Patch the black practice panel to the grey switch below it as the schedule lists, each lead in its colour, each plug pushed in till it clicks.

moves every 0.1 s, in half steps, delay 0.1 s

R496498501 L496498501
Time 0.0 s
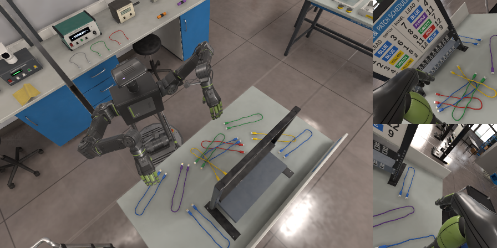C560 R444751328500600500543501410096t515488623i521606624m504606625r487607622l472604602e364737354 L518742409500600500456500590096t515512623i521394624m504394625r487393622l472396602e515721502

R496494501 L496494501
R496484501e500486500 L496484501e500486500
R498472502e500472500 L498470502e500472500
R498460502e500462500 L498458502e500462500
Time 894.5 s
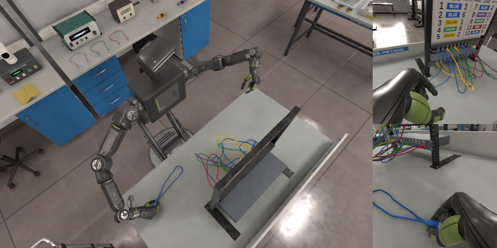C560 R436826303523577560594500465001t515535624i516560625m507544572r491540564l479539558e371765343 L577759456446577465446500584015t515474624i515433625m506456574r490460566l479461559e540770523

Rt502517494i503484494m500500497r500500497l501501497
Rm500500497r500500497
Rt501516494m500500497l500500498
Rm500500497r500500497l500500498
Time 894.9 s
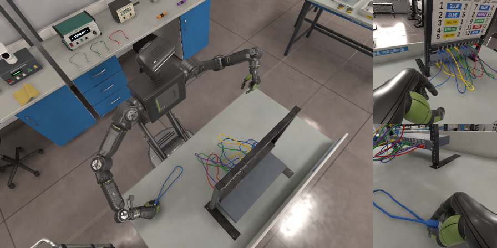C560 R436826303523577560594500465001t515536624i517559625m507544569r491540561l479540555e371765343 L577759456446577465446500584015t515474624i515433625m506456574r490460566l479461559e540770523

hold
Rm500500497r499500497l500501498
hold
R498496502t503516494m500500497r500501498l500501498
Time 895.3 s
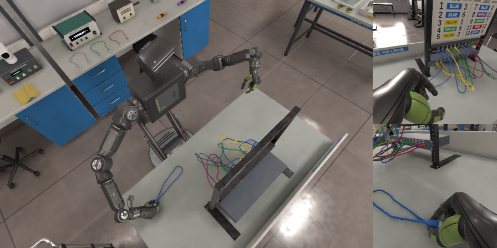C560 R436826303523577560594500465001t515536624i517559625m507544566r490540558l479541553e371765343 L577759456446577465446500584015t515474624i515433625m506456574r490460566l479461559e540770523

R495492503
R491486507500506500500
R486484512500512500500t502516495m500501498r499501499l500501499
R479488519500520500500
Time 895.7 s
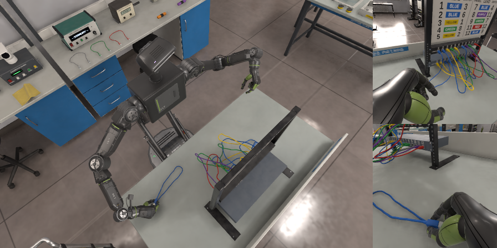C560 R435824304525577559592500461001t516536624i517559625m507544563r490541557l478541551e366762344 L577759456446577465446500584015t515474624i515433625m506456574r490460566l479461559e540770523

R474492524498530500500
R470496526498536500500r500502499
R470496526500536498500
R472502526500532498500
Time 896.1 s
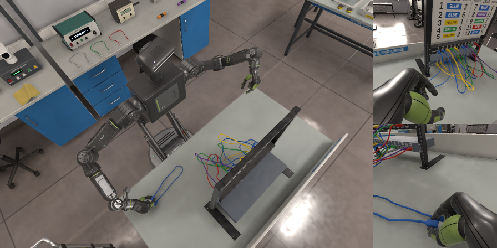C560 R429823309539577551580499440001t515536624i517559625m507545562r490543556l478542551e353749349 L577759456446577465446500584015t515474624i515433625m506456574r490460566l479461559e540770523

R476510523500526500500
R481518519502518500500
R486524514502510500500
R491522509
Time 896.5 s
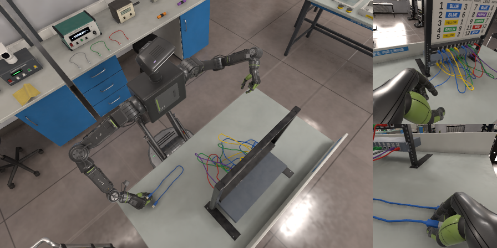C560 R426826312546577545570500429001t515536624i517559625m507545562r490543556l478542551e350742351 L577759456446577465446500584015t515474624i515433625m506456574r490460566l479461559e540770523

R493516505
R497510506
hold
hold
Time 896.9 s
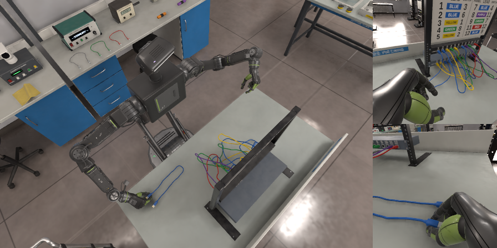C560 R425827313546577545570499429001t517536624i517560625m507545562r490543556l478542551e350743351 L577759456446577465446500584015t515474624i515433625m506456574r490460566l479461559e540770523

hold
R497508506t500508498i501492498
Rt500501500i500500501
Rt500498500i500502500
Rt500496500i500504500
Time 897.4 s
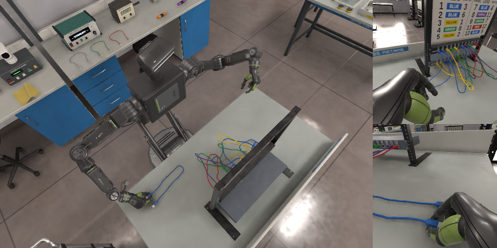C560 R425827313546577544570499429003t518535625i517560626m507545562r490543556l478542551e350743351 L577759456446577465446500584015t515474624i515433625m506456574r490460566l479461559e540770523

Rt499492499i499508499m500500502r500499502l500499501
Rt497490500i498509500m500498507r500497503l501497503
Rt496489500i498511500m499499509r500498506l500499504
Rt495491500i497511501m499499507r500499504l500499503
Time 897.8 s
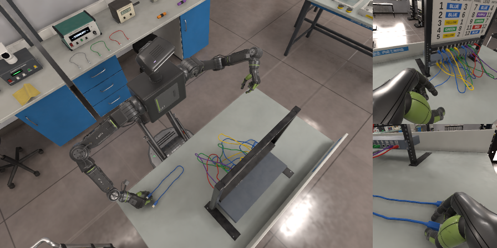C560 R425828313546577545570499429011t518528624i516565624m507543568r490540559l478540553e350744351 L577759456446577465446500584015t515474624i515433625m506456574r490460566l479461559e540770523

Rt495492500i498510501m500500505r500500503l500499506
Rt497501500i499503501m500500504r500500505l501499505
Rt499510499i501494500m500500501r500500503l501500502
Rt500517497i502487498m500500497r500501499l501501498
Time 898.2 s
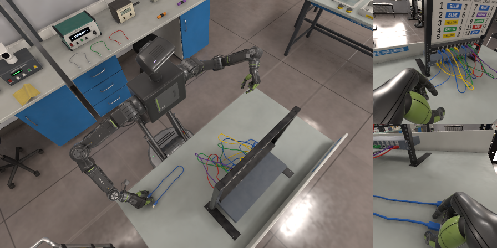C560 R425828313546577545570499429015t517526624i516569625m506543574r490540564l479539559e350744351 L577759456446577465446500584015t515474624i515433625m506456574r490460566l479461559e540770523

Rt500517496i502485496r500500497
R496502501i501488497m500500497r500500497l501500498
R496490501t499504499i500495499m500500497r500500497l501500498
R496480497t498495502i499504502m500500497l500500498
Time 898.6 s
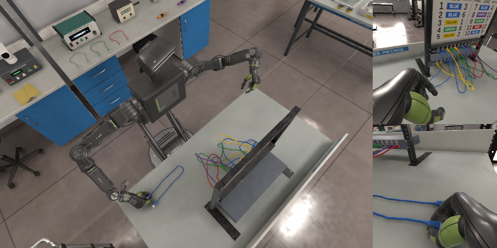C560 R425827313546577545570500429001t517536622i517561624m506543569r490541561l479540556e350742351 L577759456446577465446500584015t515474624i515433625m506456574r490460566l479461559e540770523

R497472495t498493502i498507501m500500497r500501498l500500498
R497472495m500501500r500500501l500501500
R497472495t499493501i499503501m500500503r500500503l500499502
R493470493
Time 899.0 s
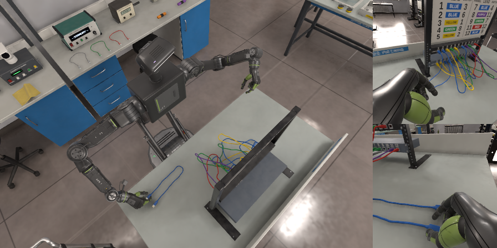C560 R424822312546577545570500429011t515529624i515568625m506544568r490541561l479540555e350737351 L577759456446577465446500584015t515474624i515433625m506456574r490460566l479461559e540770523

R490462488m500500502l500500502
R481442479m500500502r500500502l500500502e475514535
R472430471m500500502e471522544
R479454481m500500502r500500502l500500502e484518528
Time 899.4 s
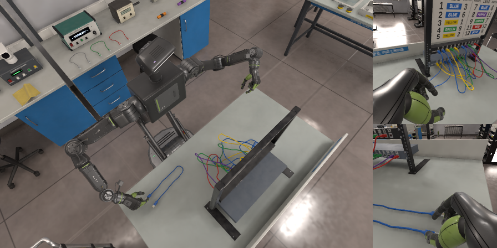C560 R420810308546577545570500429014t515526624i515568626m507543571r490541563l478539558e344740358 L577759456446577465446500584015t515474624i515433625m506456574r490460566l479461559e540770523

Rm500500502r500500502
R500498500500500500500m500500502l500500502
Rm500500502
hold
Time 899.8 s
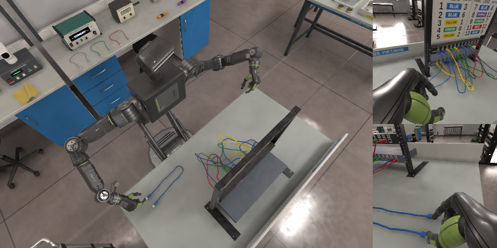C560 R419809307546577545570500429014t515526624i515568626m507543573r490541565l478539560e344741359 L577759456446577465446500584015t515474624i515433625m506456574r490460566l479461559e540770523

R500498500
R498492498
R497484495
R497482495e497510508
R497484495500500498500e497514510
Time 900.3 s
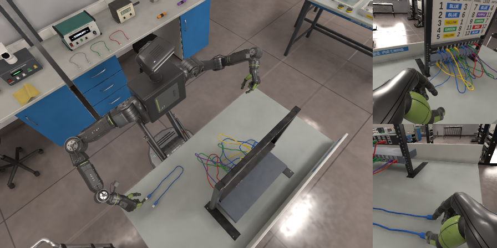C560 R418807306546577545570500429014t515526624i515568626m507543574r490541565l478539560e343742360 L577759456446577465446500584015t515474624i515433625m506456574r490460566l479461559e540770523

R498490498
hold
R500498500
hold
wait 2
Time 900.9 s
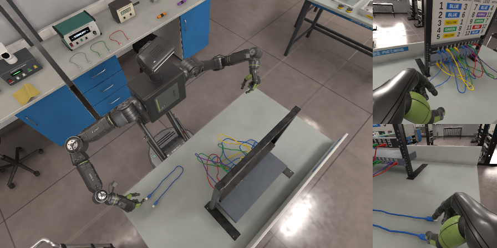C560 R418805306546577545570499429014t515526624i515568626m507543574r490541565l478539560e343743361 L577759456446577465446500584015t515474624i515433625m506456574r490460566l479461559e540770523

R502498500
R502500498
R502500498
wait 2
R501486504500496500500e500506502
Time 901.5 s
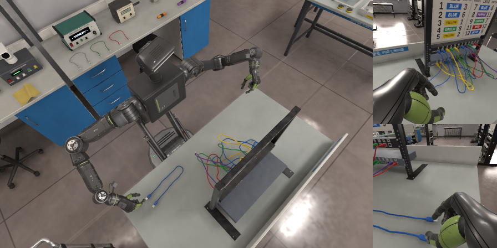C560 R418805305546577545570499428014t515526624i515568626m507543574r490541565l478539560e343743360 L577759456446577465446500584015t515474624i515433625m506456574r490460566l479461559e540770523

R503468507500490500500e499514506
R506442511500482500500e501520504
R510422516500476500500e504518501
R512408516500472500500e508504489
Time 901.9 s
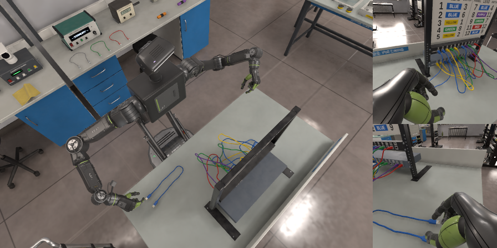C560 R419796307542577549577499436014t515526624i515568626m507543574r490541565l478539560e343746362 L577759456446577465446500584015t515474624i515433625m506456574r490460566l479461559e540770523

R511402518502468500500
R511400520502468500500
R513400520502468500500
R513406520502468500500
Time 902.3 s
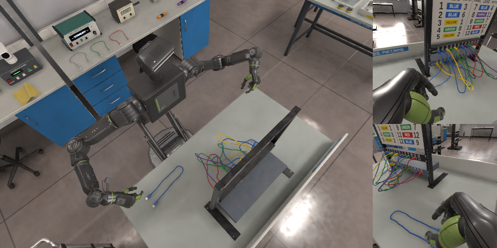C560 R421776312530577557589500454014t515526624i515568626m507543574r490541565l478539560e346742356 L577759456446577465446500584015t515474624i515433625m506456574r490460566l479461559e540770523

R511414518500470500500
R508434513500478500500
R505458507502488500500
R501480504502494500500
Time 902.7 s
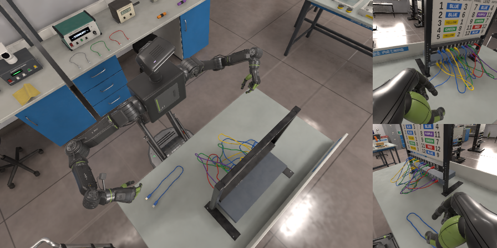C560 R422760315518577561596500472014t515526624i515568626m507543574r490541565l478539560e349737351 L577759456446577465446500584015t515474624i515433625m506456574r490460566l479461559e540770523

hold
hold
hold
B499498499
B498491496
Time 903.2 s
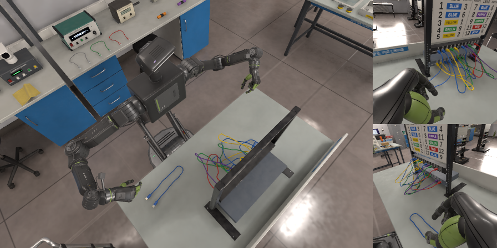C560 R422758315517577562596500474014t515526624i515568626m507543574r490541565l478539560e349737351 L577759456446577465446500584015t515474624i515433625m506456574r490460566l479461559e540770523

B495482492
B492472487
B489464483
B486456479
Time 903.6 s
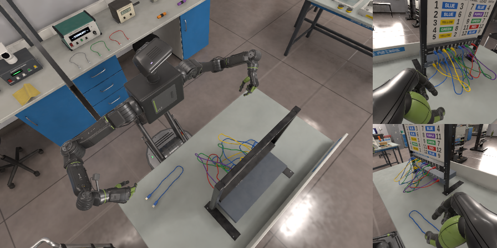C560 R411758312518577561596501471014t515526624i515568626m507543574r490541565l478539560e336737349 L569760448445576467449500586015t515474624i515433625m506456574r490460566l479461559e533770515

B484450476
B483445474
B482441473
B481439471
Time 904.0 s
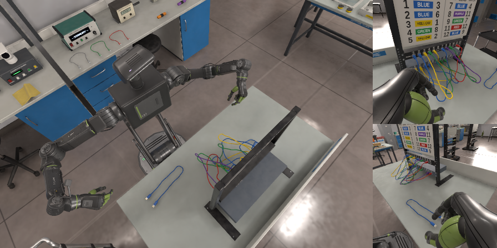C560 R379758305523577560593500464014t515526624i515568626m507543574r490541565l478539560e306737348 L547759429442576471455500589015t515474624i515433625m506456574r490460566l479461559e515770498

B480438471
B480439471
B482442473
B483446474
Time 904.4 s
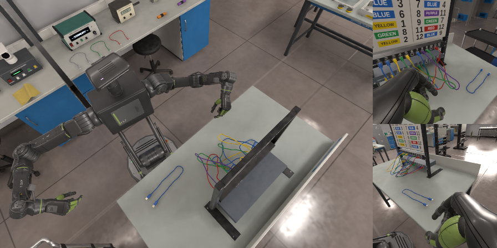C560 R341758300528577558590500456014t515526624i515568626m507543574r490541565l478539560e273737349 L519759409440577476463500593015t515474624i515433625m506456574r490460566l479461559e494770480

B485451477
B487458480
B489466484
B492474488
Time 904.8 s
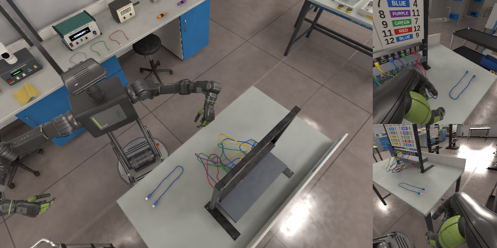C560 R312759298532577556587500450014t515526624i515568626m507543574r490541565l478539560e249737351 L497759395439577480469500595015t515474624i515433625m506456574r490460566l479461559e478770469

B495483492
hold
hold
hold
